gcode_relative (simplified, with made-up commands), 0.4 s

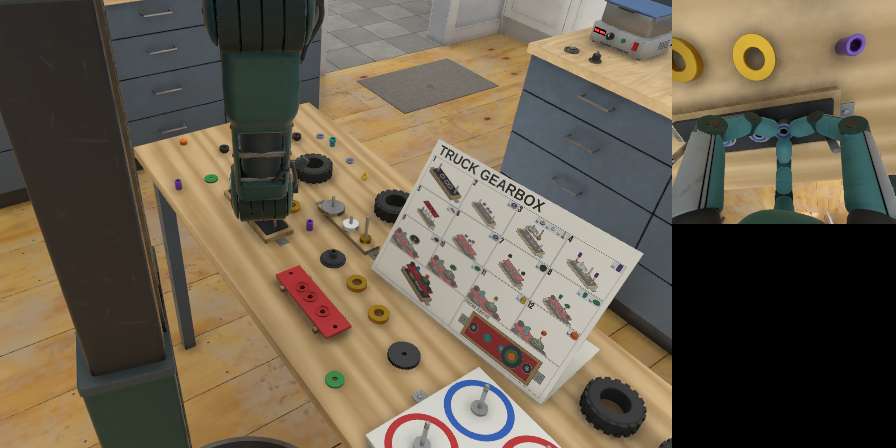R 179 432 23, 0 1 -100, -43 -90 -1, 16, tips 0 -16 136, 14 8 137, -14 8 137. Base. Camera -57 -584 836, 29 72 -63, 94 -33 5

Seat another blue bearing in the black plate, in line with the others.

G91 G1 X-0.9 Y0.4 Z3.3 A0.0 B0.0 C0.0 S19.6
M100 (thumb) 0.0 -14.1 9.0
M100 (index) 19.0 9.0 11.8
M100 (middle) -19.0 9.0 11.9
